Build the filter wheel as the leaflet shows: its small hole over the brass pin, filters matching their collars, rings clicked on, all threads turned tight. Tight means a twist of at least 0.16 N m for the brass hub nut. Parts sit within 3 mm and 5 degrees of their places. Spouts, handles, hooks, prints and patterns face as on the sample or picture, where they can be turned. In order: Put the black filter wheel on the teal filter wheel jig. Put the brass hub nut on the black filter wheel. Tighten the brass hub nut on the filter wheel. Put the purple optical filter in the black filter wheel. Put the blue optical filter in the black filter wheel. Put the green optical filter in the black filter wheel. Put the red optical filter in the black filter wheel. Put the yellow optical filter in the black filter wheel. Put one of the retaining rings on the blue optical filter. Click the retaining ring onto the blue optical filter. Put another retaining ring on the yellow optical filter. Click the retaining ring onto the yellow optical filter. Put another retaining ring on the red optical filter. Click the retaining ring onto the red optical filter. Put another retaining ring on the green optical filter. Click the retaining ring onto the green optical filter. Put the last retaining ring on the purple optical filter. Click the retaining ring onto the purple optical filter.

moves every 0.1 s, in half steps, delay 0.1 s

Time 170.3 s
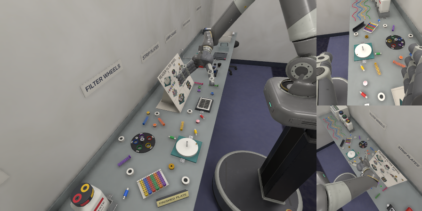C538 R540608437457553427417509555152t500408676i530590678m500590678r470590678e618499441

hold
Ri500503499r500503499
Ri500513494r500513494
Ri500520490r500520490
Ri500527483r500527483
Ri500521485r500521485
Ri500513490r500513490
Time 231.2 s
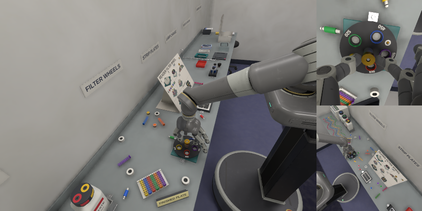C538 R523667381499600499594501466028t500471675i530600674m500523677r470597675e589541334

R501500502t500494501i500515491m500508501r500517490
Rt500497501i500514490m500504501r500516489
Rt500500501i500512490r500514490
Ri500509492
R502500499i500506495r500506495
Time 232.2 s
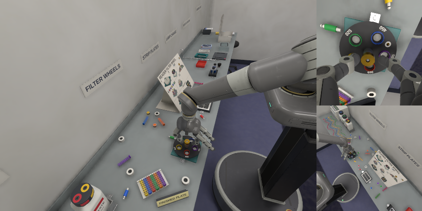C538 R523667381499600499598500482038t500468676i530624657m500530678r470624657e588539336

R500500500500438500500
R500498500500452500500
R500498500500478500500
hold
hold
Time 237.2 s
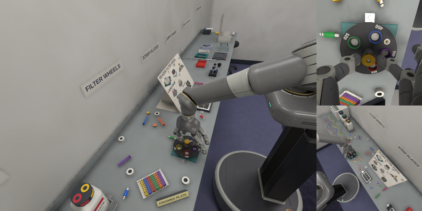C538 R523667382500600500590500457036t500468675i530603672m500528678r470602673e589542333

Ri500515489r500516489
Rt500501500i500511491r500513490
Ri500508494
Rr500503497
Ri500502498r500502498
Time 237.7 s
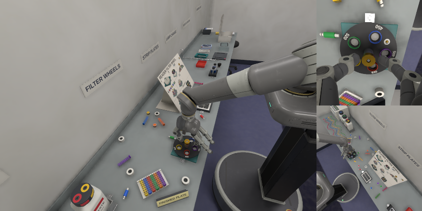C538 R523667382500600500590500457039t500468675i530624658m500530678r470622659e589542333

R500494500r500503497
R500478500
R503460508
R513460539506494499500r500504496
R523468571511488495500t500502500m500498500r500503497
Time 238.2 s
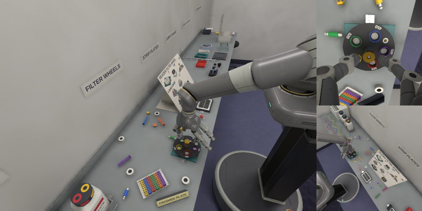C538 R524660385500600502591501458039t500468675i530624657m500530678r470622660e591538334

R529480591514486491500t500504499i500499501m500493498r500502498
R531490599516482492500t500501500i500501500m500498500r500503497e482502513
R531496599519480493500t500506499i500498502m500491498r500502498
R533498597519482493500t500499501i500499500m500502501r500504496
R534502599519482493500t500499501i500501499r500503497
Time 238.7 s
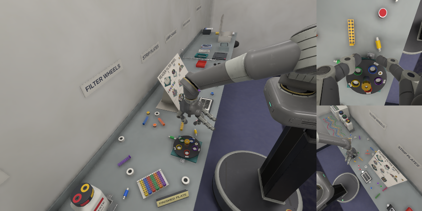C538 R533657412505598517597499474028t500472675i530621660m500523677r470620661e586537339

R532504600520482494500i500503497
R531504599521482496500r500503497
R533504597519482497500i500505496r500503497
R533506597519482497500r500503497
R534508599519482497500i500503497r500503497
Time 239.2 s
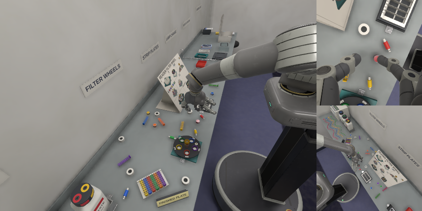C538 R542658440505593535600498492034t500470676i530624658m500528678r470617663e580539345

R535508596521480499500
R535508596522480501500
R532510596520482502500r500506495
R530512590519484500500r500506495
R525510569514486500500
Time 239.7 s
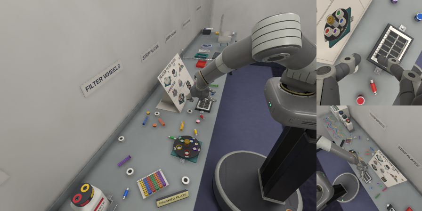C538 R551661467498585552599497510034t500470676i530624657m500528678r470617663e571534363

R518506543510492501500r500505496
R513504532508496502500r500505496
R511504529507494500500r500505496
R507500531506494501500r500504496
R509502530506494501500
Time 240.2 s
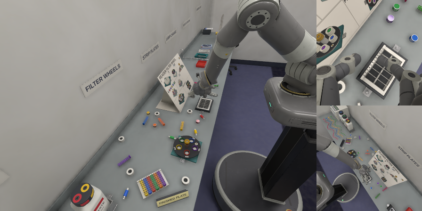C538 R555662478494581558599496516034t500470676i530624657m500528678r470622659e573520392

R512504538508492502500r500503497e505490572
R519510561511488503500r500505496e497504582
R529514581514484503500e494516596
R534518592518482505500r500502498e496524611
R535522596518482505500e498536617
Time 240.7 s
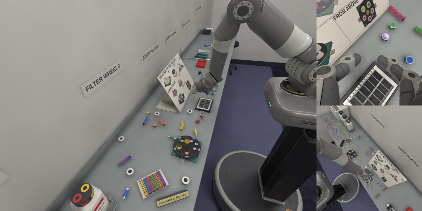C538 R561665496484573566596495528034t500470676i530624657m500528678r470625657e572522416

R533526595516480507500e499548612
R533530586516482507500e500556602
R526532564510488505500e498550577
R517528542e498538549
R510516520503500501500e498522523
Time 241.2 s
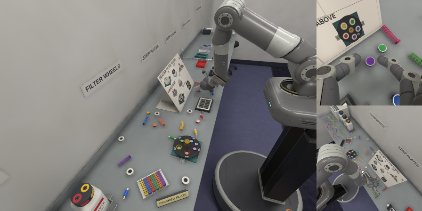C538 R568673516472565571592496540034t500470676i530624657m500528678r470625657e572534439

hold
hold
hold
R499504498
R498508497501498497500
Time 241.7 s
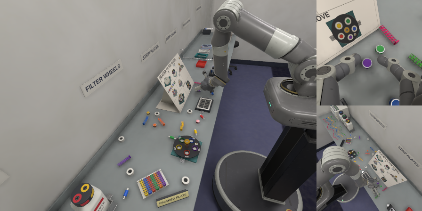C538 R568674517473564572592495539034t500470676i530624657m500528678r470625657e572536440

R498514497
R502518499
R503518501
R500516500t500504500m500497500
R500512500t500505500m500496500
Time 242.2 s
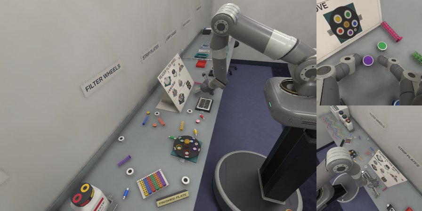C538 R568678516473564571591494540033t500471676i530624657m500527678r470625657e570540441

R500508500t500505500m500496500
Rt500505500m500496500
Rt500505500m500496500
Rt500505500m500496500
R503506501t500505500m500496500
Rt500502500m500499500
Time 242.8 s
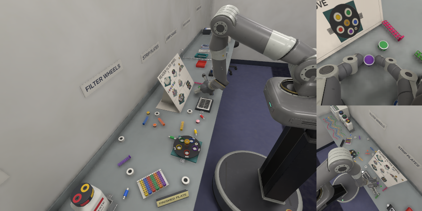C538 R568679516472564572591495540022t500476676i530624657m500521678r470625657e570541442

Rt500504498i500498502m500495498r500497502
R502502499t500507497i500493506m500490496r500493506
R497486495t500508497i500493506m500489496r500493506
R486466485i500492506r500492506
R462458462500494500500t500505499i500492506m500493498r500492506
R446466440500488500500t500502500i500492506r500492506e496462441
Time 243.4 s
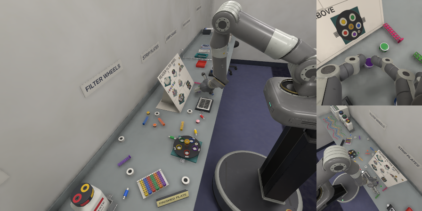C538 R564673512471564571591495542006t500482674i530615665m500512675r470614665e571534436

R437474426500484500500t500499502i500510492m500504503r500510492e492470434
R439480418500484500500t500501502m500501503
R462488443500490500500t500502501r500511491
R488496481t500504501m500497501
Rt500505500m500495500
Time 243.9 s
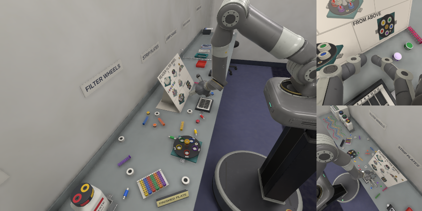C538 R552668496464564567586494551006t500484676i530624658m500513678r470624657e569529423

Rt500505500m500495500
Rt500506500m500495500
Rt500502499m500497499
R504492507497502499500t500498499m500500499
R511480514494506499500t500491500m500509500
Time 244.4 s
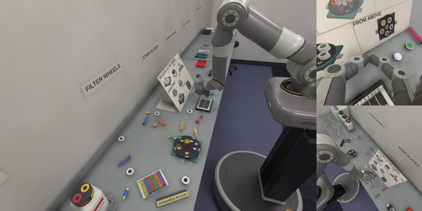C538 R552668497464565567586495551000t500488676i530624657m500509678r470624657e570528424

R526478531489510497500t500484500m500517500
R545490552483516496500t500484500m500517500
R553506566481518496500
R553520566481518496500
R541528550485514498500
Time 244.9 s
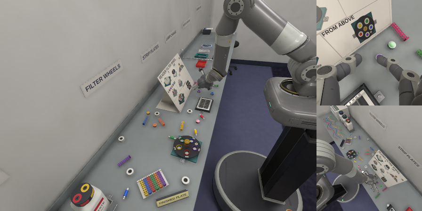C538 R564667511476575561592499538033t500471676i530624657m500527678r470624657e580522437

R525532529489510497500
R511524514493506500500
R502510503
hold
hold
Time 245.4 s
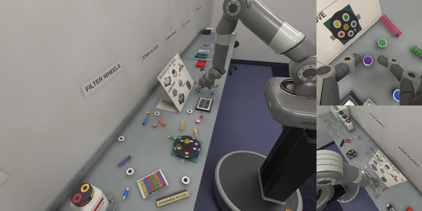C538 R567673515479579558594501534035t500470676i530624657m500528678r470624657e582524443

hold
R499508498501500497500
R497514499
R497518499
R500518500
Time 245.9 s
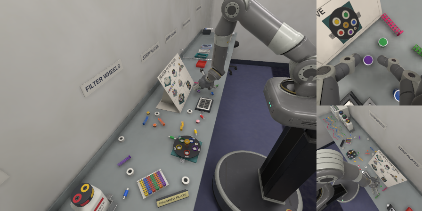C538 R567675515480579558594499534035t500470676i530624657m500528678r470624657e580527443

R500518500e487518501
R500516500t500504500m500496500
R500512500m500495500
R500508500t500504500
R502506499500502500500t500504500m500495500
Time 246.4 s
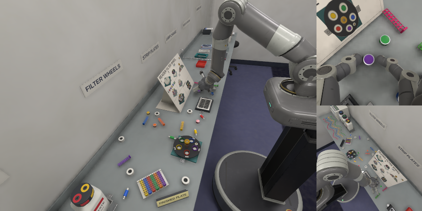C538 R567679515479579558594500534027t500473676i530624657m500524678r470624657e578530444

Rt500504500m500495500
Rt500504500m500495500
Rt500504500m500495500
Rt500501500m500498499
Rt500504498i500497502m500494497r500497503
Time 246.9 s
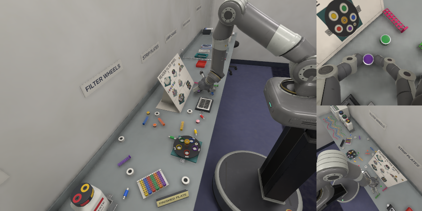C538 R567679515479578558594500533022t500474676i530624657m500519678r470624657e578530444

Rt500507498i500493506m500490496r500493506
R503500501t500508497i500493506r500493506
R503492501i500492506r500492506
R501484502t500508497i500492506m500491497r500492506
R500480500t500507498i500492506m500493497r500492506
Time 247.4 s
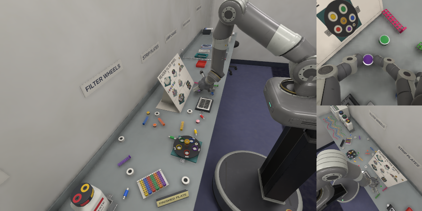C538 R567677515480579558594499533020t500475675i530614666m500518677r470615665e579529443

Rt500504499i500492505m500496499r500492505
R500496500t500503499m500497499r500494504
Ri500498501
Ri500499500r500498501
R499496498r500499500
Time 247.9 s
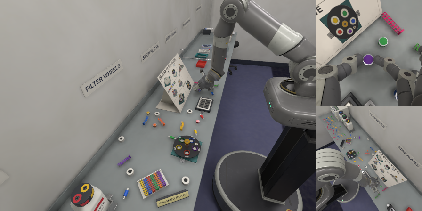C538 R567675515480579558594499533021t500475675i530606671m500519678r470607670e579527443

R495482489500498500500
R490468476499494503500i500501499
R479460452499490503500
R470460429500488500500
R465466414500486500500i500501500m500495499
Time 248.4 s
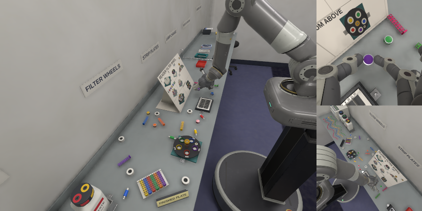C538 R562667505475579557592500539021t500475675i530606670m500519678r470606670e582519435

R462472406500484500500t500504499i500499501m500494498r500499501e499468430
R464476405500484500500t500505499i500496503m500493498r500496502
R465480404500484500500i500493504m500491497r500493504
R467486403500484500500i500493504m500493498r500493504
R469488401500484500500t500504499m500494498r500495503
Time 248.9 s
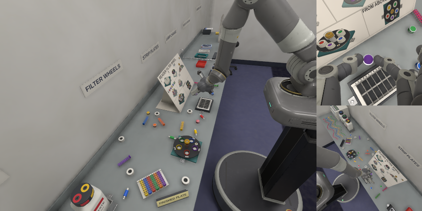C538 R552661478467579552585500553020t500475676i530601674m500519678r470600674e583511416

R469488401500484500500t500503499i500500499m500496499r500501500
R470490399500482500500i500504498r500505497e507486432
R472492399499482498500i500506497r500506497e509490431
R475492400500484500500i500505497r500505497
R477494399500484500500
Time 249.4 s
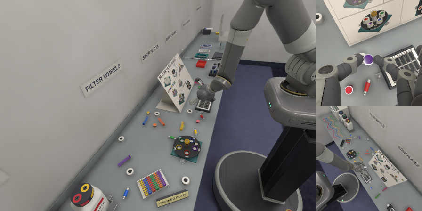C538 R544658449459579547575500566021t500475676i530604672m500519678r470605672e585507397

R477496399500484500500
R480498397500484500500i500502499r500502499
R482500396500484500500
R483502397498484501500
R486504398498484501500
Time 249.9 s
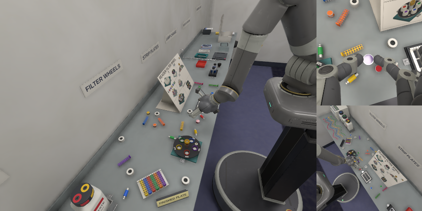C538 R538657420452578540564500577021t500475676i530607670m500519678r470607670e589507381

R487506397499482498500e517506440
R487508397499482498500e517508440
R489510396500484500500e514512447
R493516398500484500500e510516449
R493524403498484501500e506522449
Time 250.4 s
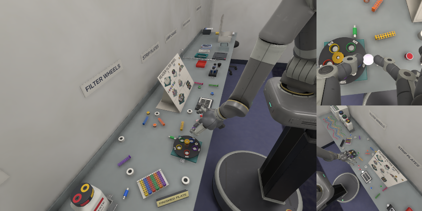C538 R535660391447579532551499586021t500475676i530607670m500519678r470607670e593509364

R496530411498484501500e499528453
R497534436500490500500e490532461
R498534463
R499520487
R499506498498498501500
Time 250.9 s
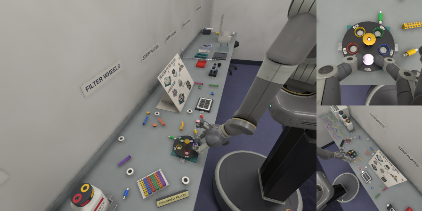C538 R534668376445579528545500589021t500475676i530607670m500519678r470607670e591517355

R501500502
hold
R500500500
R501506502
R501512506501502497500
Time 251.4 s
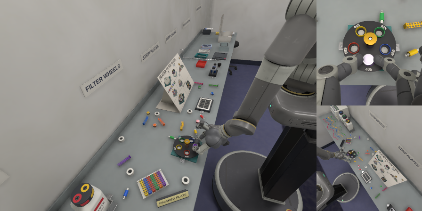C538 R534669376444579527544500590021t500475676i530607670m500519678r470607670e590517355

R500512504
R498508501500500500500
R500508500
R501508502
R500508500
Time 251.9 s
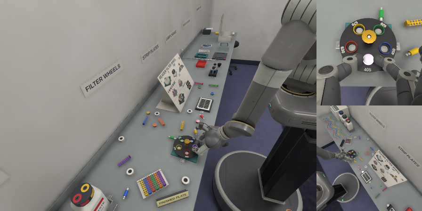C538 R534672377445579528545500589021t500475676i530607670m500519678r470607670e588520354

R500506500
hold
hold
Rt500502499m500498499
Rt500499500m500499500
Rt500498500m500501500
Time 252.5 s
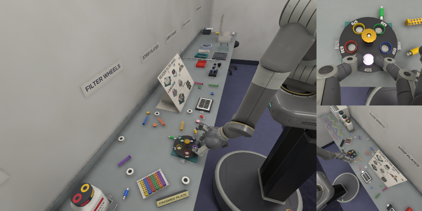C538 R534673377445579527545500589021t500475675i530607670m500520678r470607670e588520354

Rt500497500m500503500
Rt500496500m500504500
hold
Rt500497500
Rt500497500
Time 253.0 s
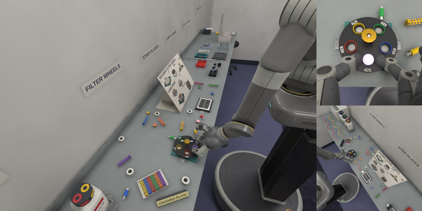C538 R534673377445579527545500589030t500471675i530607670m500524678r470607670e588520354

hold
R500498500
R501488502
R501472506t500502500i500507496m500503500r500506496
R510466527i500512492r500511492
R519468561500502500500i500513491m500502500r500513490
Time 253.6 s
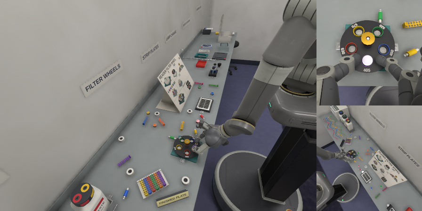C538 R535668379445579528545500590032t500470675i530613666m500526678r470613667e590516357

R519476587500504500500t500500501i500510492m500502500r500510492
R514484597500504500500i500506495m500502500r500507494
R506490600500504500500t500499500i500503497
R500492602500504500500i500502498r500503498
R497494604501504502500
